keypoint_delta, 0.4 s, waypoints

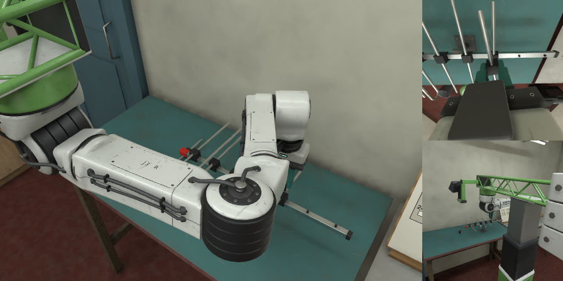R 148 673 615, 0 100 0, 88 0 -47, 25. Base. Camera 1656, -4 65 76, 100 5 0

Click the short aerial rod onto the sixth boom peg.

R556518455525500490477500508 B500500500
